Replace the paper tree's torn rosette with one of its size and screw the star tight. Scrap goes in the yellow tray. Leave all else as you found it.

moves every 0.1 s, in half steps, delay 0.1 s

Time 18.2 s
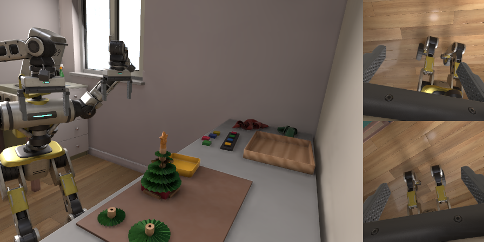C515 R395556431500600500429500430110e325517440 L433551505500600500429500429110e422519572

hold
R500496500 L500496500
R500486500e500486500 L500486500e500486500
R500472500e500470500 L500472500e500470500
R500458500e500460500 L500458500e500460500
R500450500e501458502 L500450500e498456497
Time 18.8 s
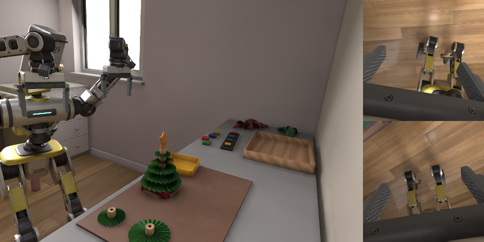C515 R395550431500600500429500430110e325512441 L433545505500600500429500429110e421514572

R500450500e501458502 L500450500e498456497
R500456500e501458502 L500456500e499458498
R500460500e500460500 L500460500e500460500
R500460500e500460500 L500460500e500460500
R500460500e500460500 L500460500e500460500
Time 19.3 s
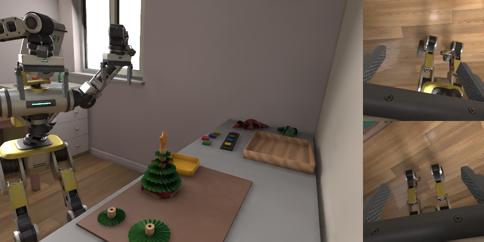C515 R395539431500600500429500430110e326503441 L433534505500600500429500429110e421505571

R500460500e500460500 L500460500e500460500
R500462500e500460500 L500462500e501460502
R500462500e499460498 L500462500e501460502
R500460500e500458500 L500460500e500458500
R500460500e500458500 L500460500e500458500
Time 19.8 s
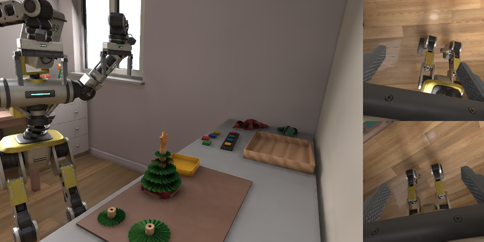C515 R395527431500600500429500430110e325490441 L433522505500600500429500429110e421491571

R500466500e499458498 L500466500e502460503
R500480500e496468495 L500480500e504470505
hold
hold
hold
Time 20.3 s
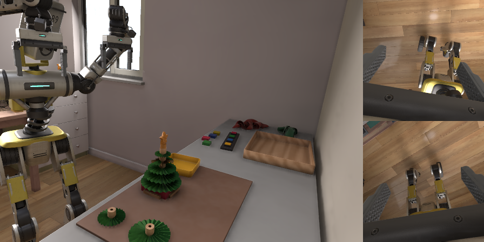C515 R395522431500600500429500430110e325484440 L433517505500600500429500429110e422485572

hold
hold
B505500504
B514500514
B526501525
R506502498 L504502499 B538501536
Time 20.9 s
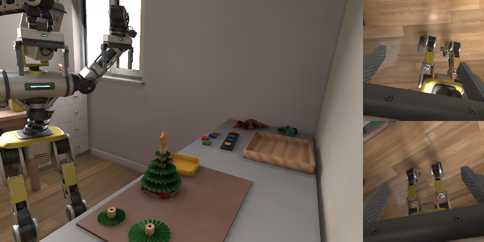C515 R399522431500600500431500428110e332484436 L435517505500600500431500428110e424485572

B548502545
B556502553
R503500500 B561503558
B565504562
L501500502 B566504563
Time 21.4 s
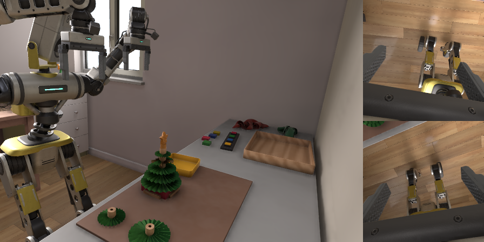C515 R438522427500600500445500416110e373484420 L459517507500600500446500416110e436485571

B565504562
B561503558
B555503553
B548502546
B539502537
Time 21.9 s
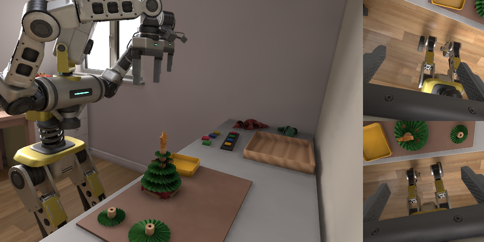C515 R482522433500600500465500406110e419484412 L486517516500600500465500406110e449486572

B528501527
L497498500 B515500515
R494498499 L496498498
hold
hold
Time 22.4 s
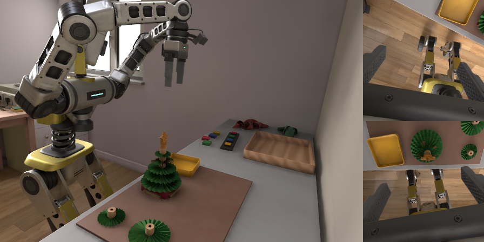C515 R496522437500600500471500404110e430484411 L494517519500600500472500404110e452485573

hold
hold
hold
hold
R495504494500500500460 L496506508500506500460
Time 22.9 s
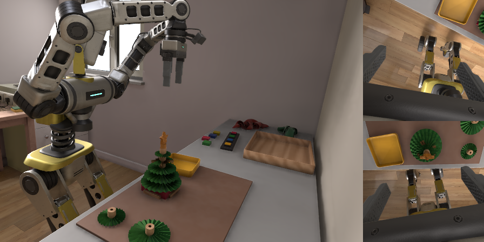C515 R495522437500600500471500404110e430484411 L493517519500600500472500404110e452485573

R486510483500500500460 L492516516500512500460
R474518467500500500460 L485528532500518500460
R463528453500500500476 L479540547500522500485
R452536439e455512421 L471554564500524500500
R443542428 L467564574500524500500
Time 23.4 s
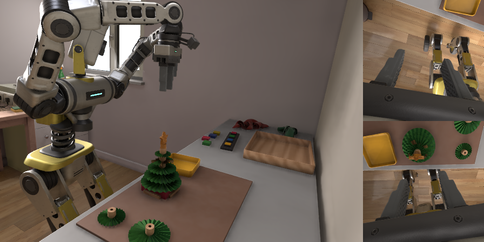C515 R487528427500600500471500404046e422484399 L489526529500600500456500410057e449494585

R439544423e445532408 L465568578500524500500
R438544421 L466568580500524500500e472586571
R441546422e444546419 L466566580501524502500e464590564
R442542426e447554427 L465564576501524502500e469600555
R457532445 L474550554503518500500e483586536
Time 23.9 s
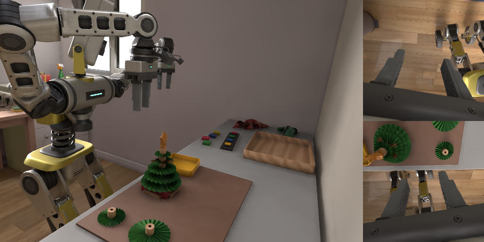C515 R473539408501600500471500404046e409492380 L480542548500600499438499421057e443513601

R473520465 L485532532503512500500e489552519
R483514475 L490522523501508502500e483524511
R483514475 L490520523500506500500e479520509
R481514476 L489520521500506500500e473518511
R481514476 L489520521500508500500e469512509
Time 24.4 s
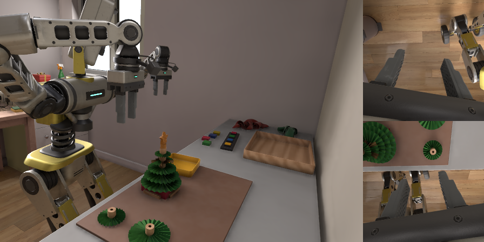C515 R466544399500600500471500404046e401500371 L476551557500600500431500428057e438528608

R474518467e478540472 L486530524501510502500e447496511
R458530447 L477548526503516500500e418478509
R450538433 L476556511500522500500
R449536436 L481546479500524500500
R462530451 L493532452500524500500
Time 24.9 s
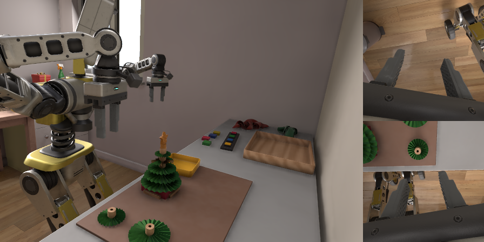C515 R456551386501600500471500404046e392511363 L471561561500600500421500439057e423527610

R476522466 L503516442500520500500
R484514477 L507504441500514500500
R486510483e489526493 L507500441498512501500e626580469
R490506487e496518495 L507498451498510501500e596552467
R494504492e496510498 L507494464500508500500e557510475
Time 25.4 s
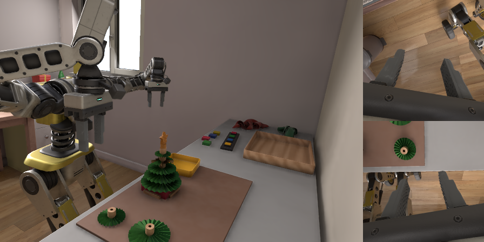C515 R450556378500600500471500404046e384521359 L472564545500600499412500453057e445540607

R498502497 L503494472500506500500e535496480
R499502498 L503496475500506500500e534498481
R498500497 L505496473500506500500e531498481
R498502497 L505496473500506500500e531496481
R498502497 L505496473500506500500
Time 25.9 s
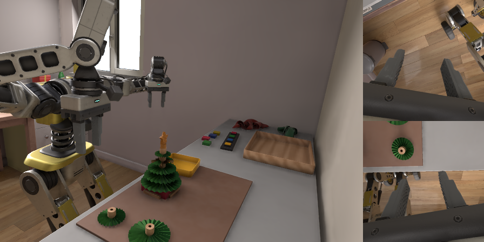C515 R449557377500600500471500404046e383523359 L473563538500600500409500458057e457541601

L505496473500506500500
R499500498 L508492448500512500500e553492461
L513488416500520500500e576472432
L517486395500524500500e580456417
L519486391500526500500e566442412
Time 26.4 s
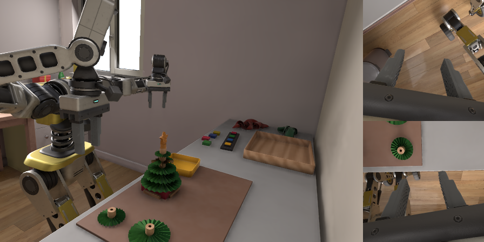C515 R449557376500600500471500404046e383523359 L476561520500600500404500471057e475535586

L517486392497526500500e550438412
L519488391497524500500e539438413
L519490391500524500500e531438410
L519490391500526500500e527454402
L519492391497526500500
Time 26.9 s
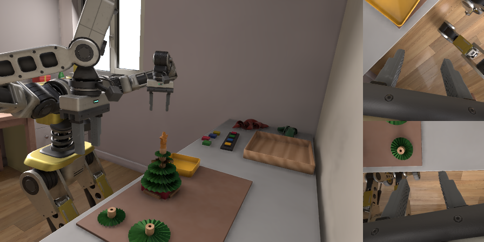C515 R449557376500600500471500404046e383523358 L481557491500600501400500494057e486519560

L519496391497524500500
R500500500 L519498391497524500500
L519498391497526500500
L519498391497526500500
L520500393498526501500e489496396
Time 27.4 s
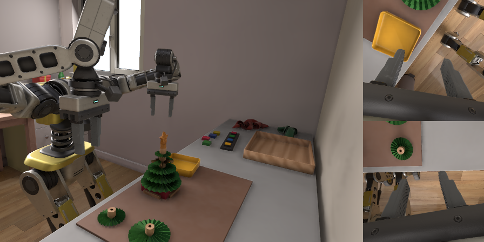C515 R449557377500600500471500404046e383523358 L486556462500600500401500517057e490518532

L517502402498526501500
L515500412497526500500
L513500429499526498500
L512500444499524498500
L507502461498522501500
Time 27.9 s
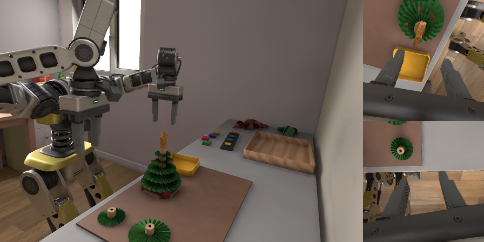C515 R449557376500600500471500404046e383523358 L490556441500600501408500539057e484518510

L504500476498516501500
L503500488497510500500
hold
L502500499500500500500
L501500502
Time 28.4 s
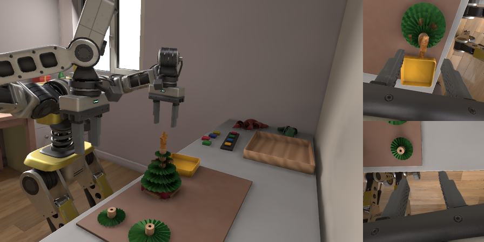C515 R449557377500600500471500404046e383523358 L491556437500600500412500547057e483519507

hold
L500506500
L500514497
L500530497
L499542498
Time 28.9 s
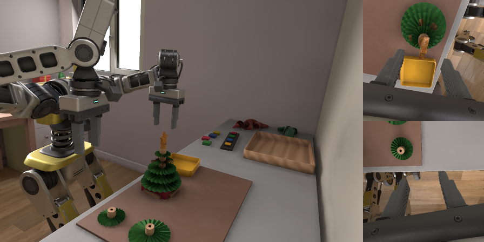C515 R449557376500600500471500404046e383523358 L491559437500600500412500547057e483519507

L499544498500498500500e508516507
L499538498
L500528500
L500518500
L500508500
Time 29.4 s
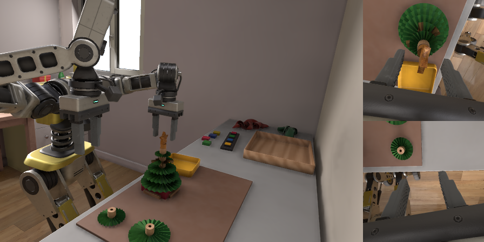C515 R449557376500600500471500404046e383523358 L491569437500600500411500546057e485524508

hold
hold
L500508500
L499514498500498500460
L499514498500498500460
L500508500500500500461
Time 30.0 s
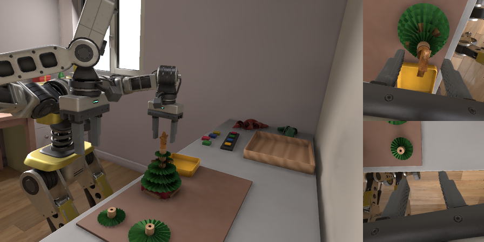C515 R449557376500600500471500404046e383523358 L490571436500600500411500545032e486526508

L500504500
L500502500500500500497
hold
hold
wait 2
L500502500500484500500
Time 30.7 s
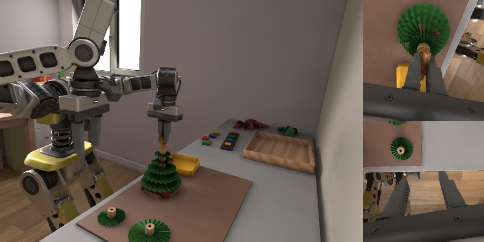C515 R449557377500600500471500404046e383523358 L490571436500600500411500545009e486526508

L500502500500462500500
L500502500500434500500
L500502500500410500500e498492501
L500502500500398500500
L500502500500396500500e497488502
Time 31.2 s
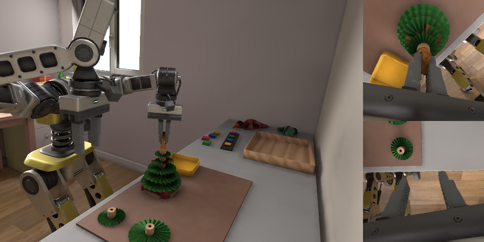C515 R449557377500600500471500404046e383523358 L490571436500600500400500493009e486525508

L500502500500396500500
L500502500500396500500
L500502500500398500500e497488500
L500502500500398500500
L500502500500398500500
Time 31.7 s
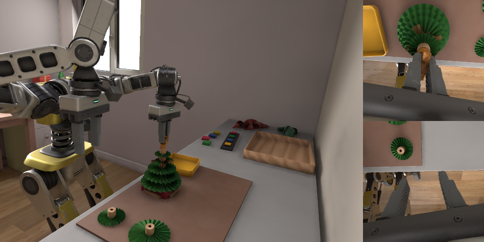C515 R449557377500600500471500404046e383523358 L490571436500600500456500410009e485521508

L502502499500398500500e496488501
L500502500500396500500
L500502500500396500500
L500502500500398500500
L500502500500398500500e494484499
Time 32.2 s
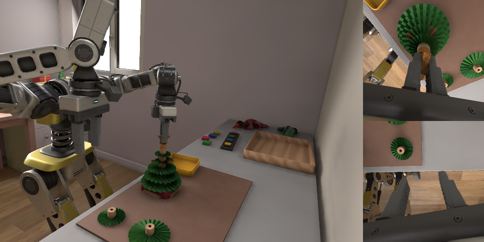C515 R449557377500600500471500404046e383523358 L490571436500600500547500412009e484519508

L500502500500398500500
L500502500500400500500
L500502500500414500500
L500502500500432500500e494488499
L500502500500462500500
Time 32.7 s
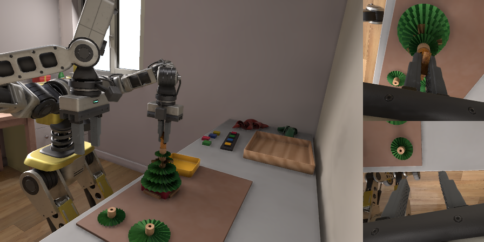C515 R449557377500600500471500404046e383523358 L490571436500600500597500475009e483515508

hold
hold
L500502500500500500540
L500502500500500500540
L500502500500502500536
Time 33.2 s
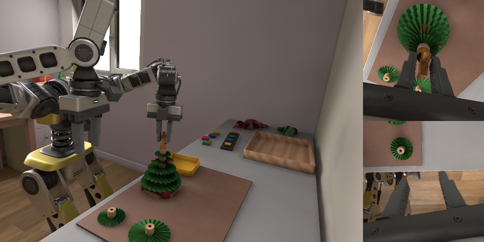C515 R449557376500600500471500404046e383523358 L490572436500600500598500481049e482515508

hold
hold
hold
L500498500500504500500
L500498500500528500500
L500500500500556500500
